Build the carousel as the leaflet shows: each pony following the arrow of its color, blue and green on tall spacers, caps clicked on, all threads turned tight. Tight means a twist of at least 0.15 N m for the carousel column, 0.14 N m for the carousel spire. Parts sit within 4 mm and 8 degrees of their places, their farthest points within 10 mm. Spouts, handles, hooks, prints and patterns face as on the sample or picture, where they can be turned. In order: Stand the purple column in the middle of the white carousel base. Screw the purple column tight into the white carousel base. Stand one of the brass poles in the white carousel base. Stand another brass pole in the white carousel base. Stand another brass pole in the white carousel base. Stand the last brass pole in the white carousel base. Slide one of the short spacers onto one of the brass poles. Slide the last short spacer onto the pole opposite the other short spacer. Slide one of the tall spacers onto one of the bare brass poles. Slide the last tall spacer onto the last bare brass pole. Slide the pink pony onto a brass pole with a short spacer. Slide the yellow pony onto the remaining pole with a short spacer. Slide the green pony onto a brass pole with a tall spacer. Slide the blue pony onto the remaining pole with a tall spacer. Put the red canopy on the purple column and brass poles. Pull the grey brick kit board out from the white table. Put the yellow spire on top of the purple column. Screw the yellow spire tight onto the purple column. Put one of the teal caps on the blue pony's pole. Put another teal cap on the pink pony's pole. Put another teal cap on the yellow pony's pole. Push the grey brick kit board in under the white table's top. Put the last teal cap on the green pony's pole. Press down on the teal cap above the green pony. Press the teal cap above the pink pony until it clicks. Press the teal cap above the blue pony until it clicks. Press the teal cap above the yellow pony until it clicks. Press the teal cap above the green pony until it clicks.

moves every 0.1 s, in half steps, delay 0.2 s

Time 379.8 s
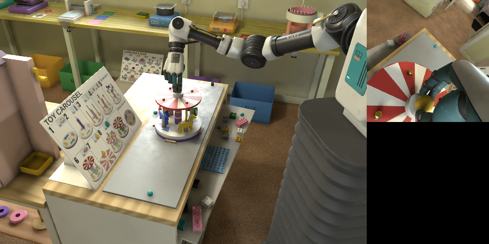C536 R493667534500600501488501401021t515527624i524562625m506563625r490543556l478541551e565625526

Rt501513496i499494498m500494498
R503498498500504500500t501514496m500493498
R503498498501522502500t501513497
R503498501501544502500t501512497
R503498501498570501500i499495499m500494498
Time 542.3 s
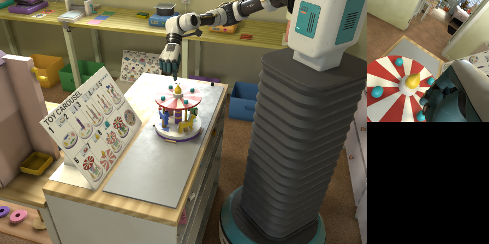C536 R488663548504598479467481408000t521544580i518548625m506543574r490540567l478538560e554622632

R491506501500512500500
R497504499
hold
hold
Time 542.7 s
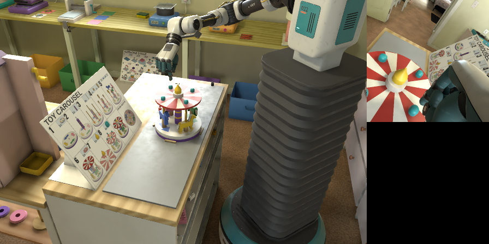C536 R484664549501598478455481413000t521544580i518548625m506543574r490540567l478538560e555622632

hold
R502512496
R501524494
R501524494
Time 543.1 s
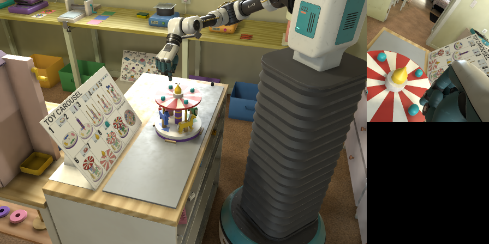C536 R484665549500598478455481413000t521544580i518548625m506543574r490540567l478538560e556624632

R501516497503500501500
R502512499
R502512499
R502512499
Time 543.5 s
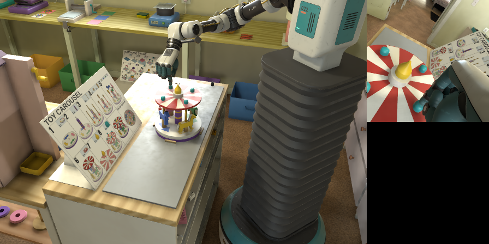C536 R484669549500598479455481412000t521544580i518548625m506543574r490540567l478538560e557629629

R502518499
R500522500i499501500
R501526502
R501530502
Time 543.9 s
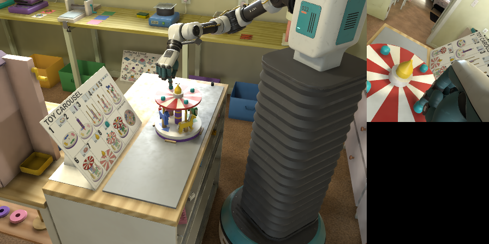C536 R484670549499598478456480413000t521544580i517547624m506543574r490540567l478538560e558631627

R502534503
hold
R502534506
hold
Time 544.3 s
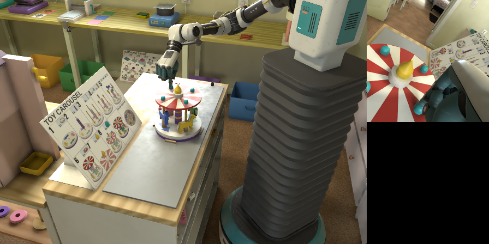C536 R484670548499597478456479413000t521544580i518545624m506543574r490540567l478538560e558632627

hold
R503512505i499504501
R503488505
R502470503i499504501
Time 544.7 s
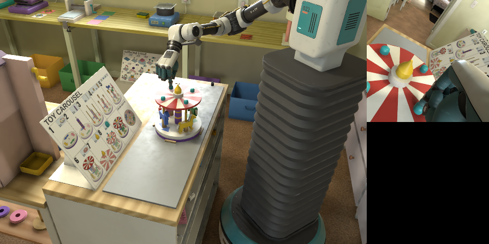C536 R484670549500598478456480413000t521544580i517546624m506543574r490540567l478538560e558631627

R503456498i499505501
R504464495i499502501
Ri500502501
Ri500501500
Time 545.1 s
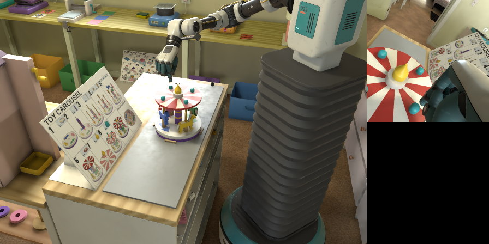C536 R484664549500598479455482412000t521544580i517547624m506543574r490540567l478538560e556624631

hold
hold
hold
Ri500502501
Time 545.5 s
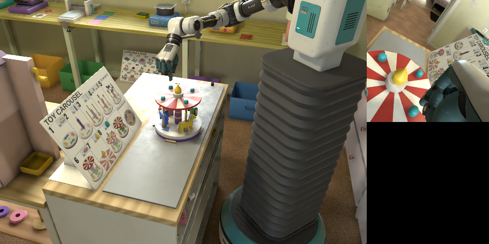C536 R484664549500598479455481412000t521544580i518546624m506543574r490540567l478538560e556624631

R499498498
hold
hold
hold
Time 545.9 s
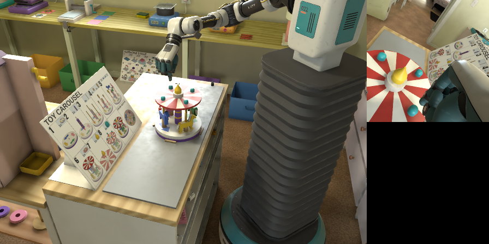C536 R484664549500598479455481412000t521544580i518548625m506543574r490540567l478538560e555624631

R497498481
R492496462
R484494441
R480494427
R480494420
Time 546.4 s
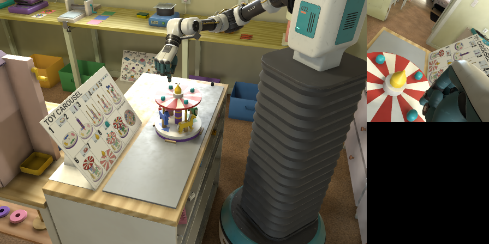C536 R483664545500598479455481412000t521544580i518548625m506543574r490540567l478538560e555636620

R481494426500500500500
R485498445
R491502465
R499502484
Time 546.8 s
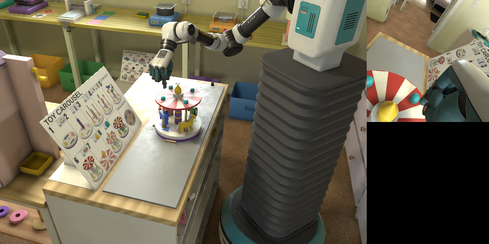C536 R478663529501598479456481412000t521544580i518548625m506543574r490540567l478538560e552650596

R501500494
hold
hold
hold
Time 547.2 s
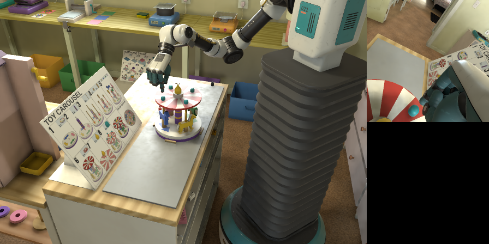C536 R477664526501598479455481412000t521544580i518548625m506543574r490540567l478538560e551651592

hold
R504496499
R506496498
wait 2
R502496499
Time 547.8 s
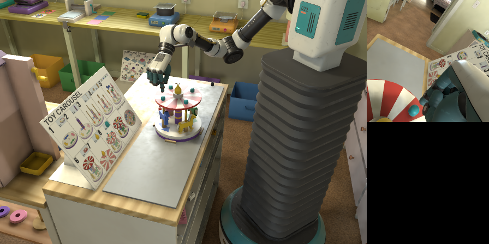C536 R478664526501598479455481412000t521544580i518548625m506543574r490540567l478538560e552651592

hold
R502504499
R502518499
R501524502
R503520501
R502514499
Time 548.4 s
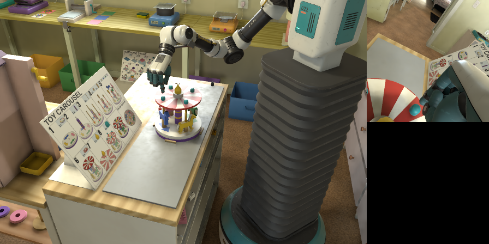C536 R477667526501598479455481413000t521544580i518548625m506543574r490540567l478538560e553652592

R503512498
R502510499
R502514499i499500500
R502520499
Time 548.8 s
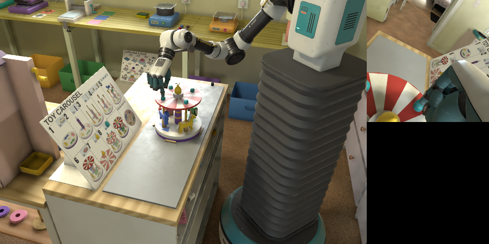C536 R477670526500598478455481413000t521544580i518548625m506543574r490540567l478538560e554652592

R503522501
R504528502
R502532503
R502534503
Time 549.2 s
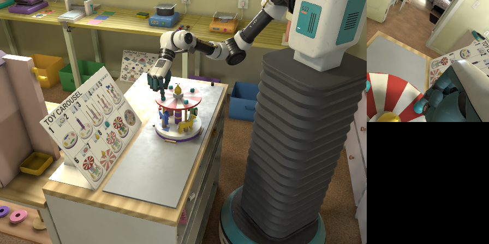C536 R477670526499597477456480413000t521544580i517548624m506543574r490540567l478538560e554653592

R502534503
hold
Ri499502500
hold
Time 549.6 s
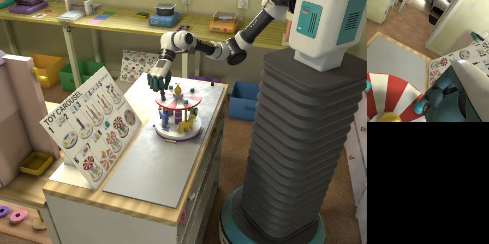C536 R477670526499597477456479413000t521544580i517547624m506543574r490540567l478538560e554653592

hold
R503510505i499503501
R503488505
R501468502i499503501
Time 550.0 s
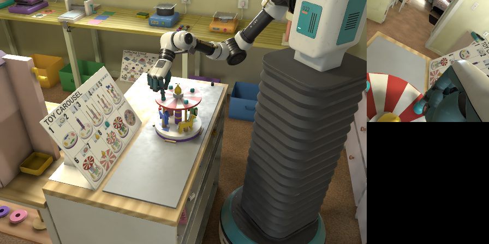C536 R477670526500597478456480413000t521544580i517547624m506543574r490540567l478538560e554653592

R502456499
R505464497i500501500
Ri500499500
R503494498
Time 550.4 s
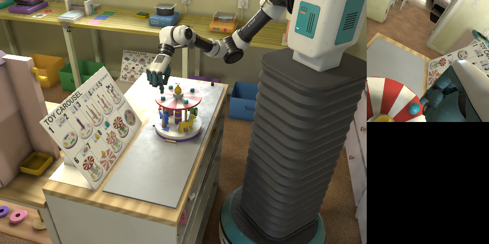C536 R477664527501598479455481413000t521544580i517549625m506543574r490540567l478538560e552651593

hold
hold
hold
hold
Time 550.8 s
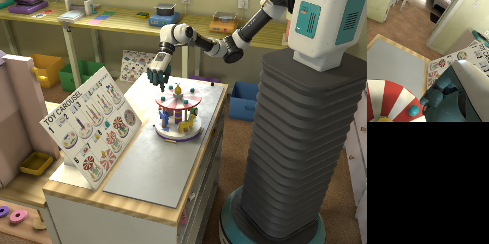C536 R477664527501598479455481412000t521544580i517548625m506543574r490540567l478538560e552651593

R502498499
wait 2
R501496497
hold
R511496495
R529496493
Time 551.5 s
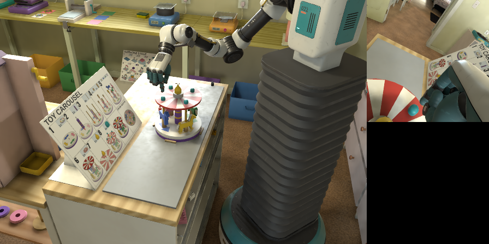C536 R477664527501598479455481413000t521544580i517548625m506543574r490540567l478538560e551651593

R549494487
R567494482
R578492476
R578492476
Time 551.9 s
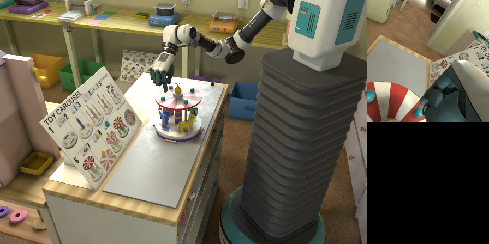C536 R484663525500598479455481413000t521544580i517548625m506543574r490540567l478538560e557654593

R566496480
R546504486
R526504492
R511502495
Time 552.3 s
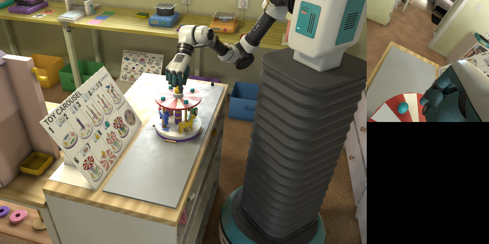C536 R498663521500598479455481413000t521544580i517548625m506543574r490540567l478538560e567659590

hold
R501498497
hold
R501504497
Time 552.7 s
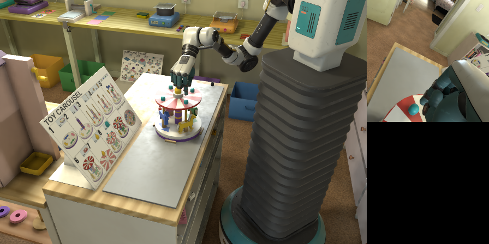C536 R500664520500598479455481413000t521544580i517548625m506543574r490540567l478538560e568660589

R499520496
R501526494
R502522496
R502516499
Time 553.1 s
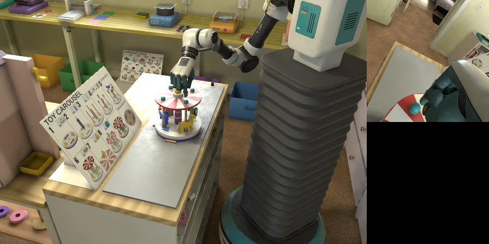C536 R500667520501598479455481412000t521544580i517548625m506543574r490540567l478538560e570661588

R502512499
R502510499i500499500
R502516499
R502520499
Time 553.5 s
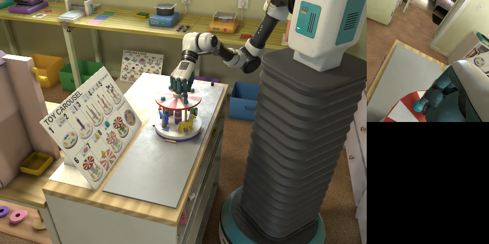C536 R500670520500598478456480413000t521544580i517548625m506543574r490540567l478538560e571661588

R502524499i500501500
R501528502
R501534502
R501536502
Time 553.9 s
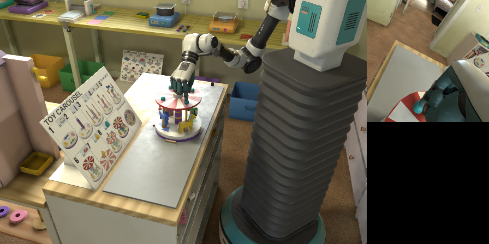C536 R500670519499597477456479413000t521544580i518545624m506543574r490540567l478538560e572661588

hold
Ri499506502
hold
hold
Ri499504501
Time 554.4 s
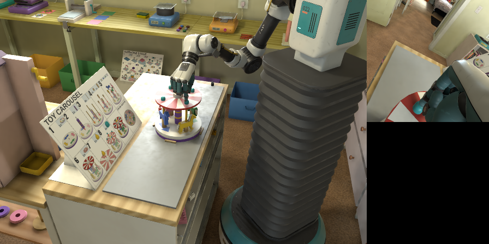C536 R500670519499597477456479413000t521544580i518546624m506543574r490540567l478538560e572661588

R502532503i499504501
R502514503i499505502
R502492503i499505502
R501472502i499505502
R502456499
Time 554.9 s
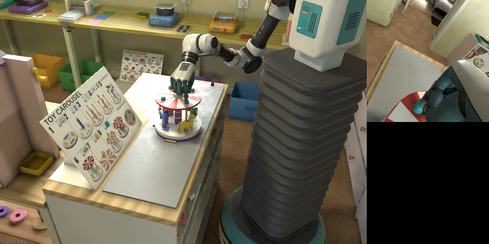C536 R500670520500598478456480413000t521544580i517548625m506543574r490540567l478538560e571661588

R502464496i500499500
R503482498i500497499
R503494498
hold
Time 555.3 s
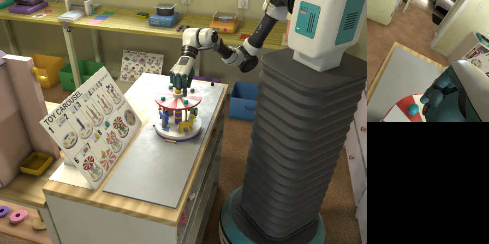C536 R500664520501598479455481413000t521544580i517551625m506543574r490540567l478538560e568660588

Ri500501500
hold
R491494501
R473488506
R448478513i500502501
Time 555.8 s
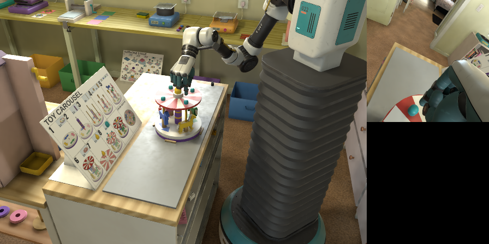C536 R500664520501598479455481412000t521544580i518546624m506543574r490540567l478538560e567660589

R427472520
R413468525
R409466525
R421468522
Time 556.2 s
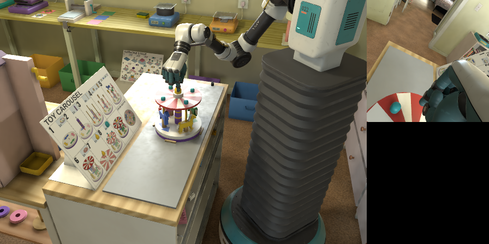C536 R488660524501598479455481412000t521544580i518547624m506543574r490540567l478538560e554652594

R441474516
R465482509
R485490503
hold
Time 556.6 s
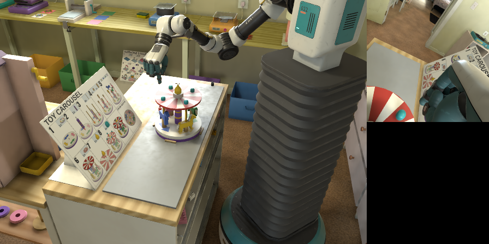C536 R472654528501598479455481412000t521544580i518548625m506543574r490540567l478538560e545646593

R504498499
hold
B498500496
B490500482
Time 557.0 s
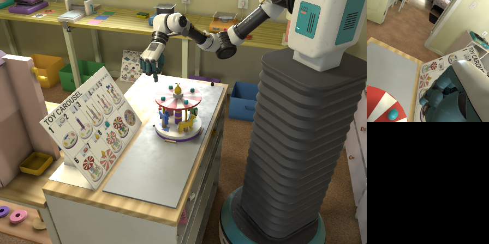C536 R471654528501598479455481412000t521544580i518548625m506543574r490540567l478538560e544646593

B480499464
B472499450
B470499447
B474500454
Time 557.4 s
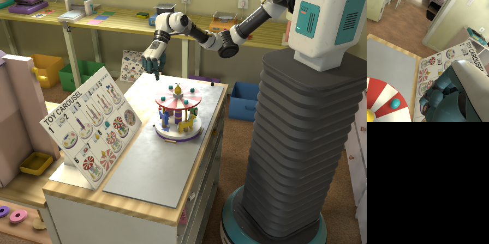C536 R475655541500598479449482416000t521544580i518548625m506543574r490540567l478538560e556645604

B484500471
hold
hold
hold
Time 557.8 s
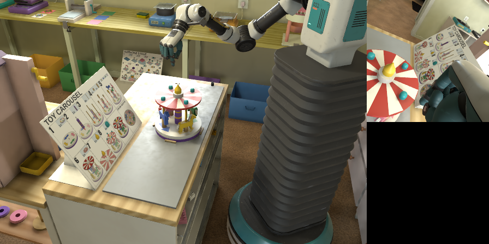C536 R488653563496598479440480422000t521544580i518548625m506543574r490540567l478538560e569646612

hold
hold
hold
hold
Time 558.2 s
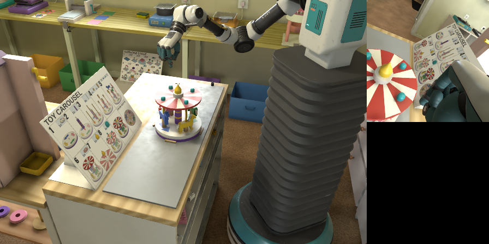C536 R484655561497598479440482422000t521544580i518548625m506543574r490540567l478538560e569645612

hold
hold
hold
R516504484
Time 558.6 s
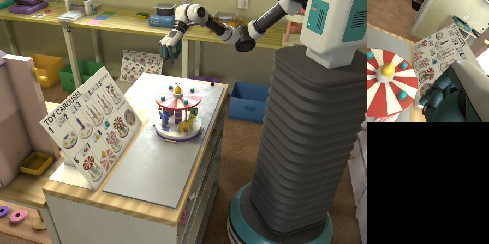C536 R486654562497598479440481422000t521544580i518548625m506543574r490540567l478538560e569646612

R535510469
R557518452
R569522442
R573526437
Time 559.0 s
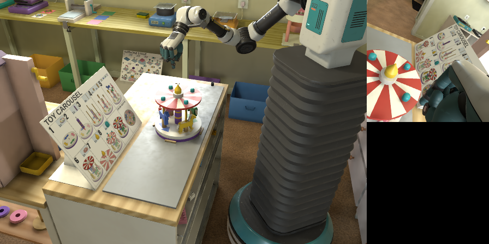C536 R490656558497598479440481422000t521544580i518548625m506543574r490540567l478538560e573650608

R567526438500498500500
R553522453
R535518469
R516512484
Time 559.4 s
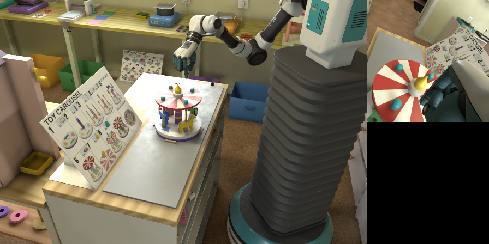C536 R504662545496598479441481422000t521544580i518548625m506543574r490540567l478538560e585660595

hold
hold
hold
R502510499
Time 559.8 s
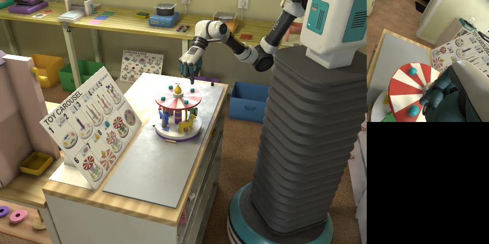C536 R507664543497598479441481421000t521544580i518548625m506543574r490540567l478538560e587661592

R503524498501500502500
R504526499
R502516499
R502512499
